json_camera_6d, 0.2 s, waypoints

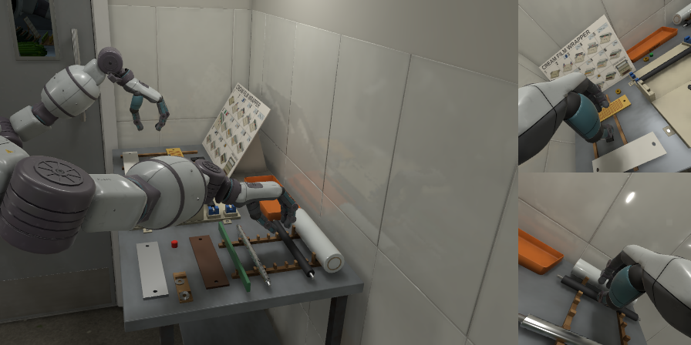R 51 134 1225, 39 79 47, 88 -48 8, 17, tips 21 39 153, 34 76 155, 9 77 154. L -388 -167 1640, -5 92 39, -95 7 -29, 41, tips 21 -28 153, 33 -89 154, 9 -89 154. Base. Camera 1476, 5 -92 -39
{"right": {"position": [0.051, 0.134, 1.225], "rotation": [-0.285, -0.384, 0.878, 0.877, -0.475, 0.077], "gripper": 0.017, "thumb": [0.021, 0.039, 0.153], "index": [0.034, 0.076, 0.155], "middle": [0.009, 0.077, 0.154]}, "left": {"position": [-0.388, -0.167, 1.640], "rotation": [0.296, 0.388, -0.873, -0.954, 0.070, -0.293], "gripper": 0.041, "thumb": [0.021, -0.028, 0.153], "index": [0.033, -0.089, 0.154], "middle": [0.009, -0.089, 0.154]}, "base": [0.000, 0.000, 0.000]}

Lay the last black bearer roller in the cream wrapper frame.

{"right": {"position": [0.056, 0.146, 1.205], "rotation": [-0.281, -0.381, 0.881, 0.858, -0.511, 0.053], "gripper": 0.026, "thumb": [0.021, 0.034, 0.153], "index": [0.034, 0.081, 0.155], "middle": [0.009, 0.082, 0.154]}, "left": {"position": [-0.388, -0.167, 1.640], "rotation": [0.296, 0.388, -0.873, -0.954, 0.069, -0.293], "gripper": 0.041, "thumb": [0.021, -0.027, 0.153], "index": [0.033, -0.088, 0.154], "middle": [0.009, -0.089, 0.154]}, "base": [0.000, 0.000, 0.000]}
